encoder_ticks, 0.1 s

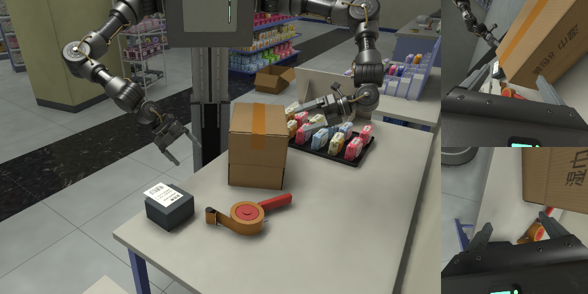R joints 57 37 -96 95 -29 -6 -47, 474 -98 908, 12 64 -76, -3 77 64, 99. L joints 85 49 -132 72 -8 69 -22, 508 306 1053, -23 -87 -43, -33 49 -81, 99. Torso joints 916. Base. Camera 1457 -27 1494, -87 5 -49, 5 100 0
2694,2471,956,3134,1715,1976,1514,99,3019,2601,549,2867,1960,2835,1800,99,916,0,0,2048

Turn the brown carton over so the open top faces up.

2669,2481,940,3159,1792,1979,1355,99,2989,2603,516,2839,2055,2866,1636,99,916,0,0,2048
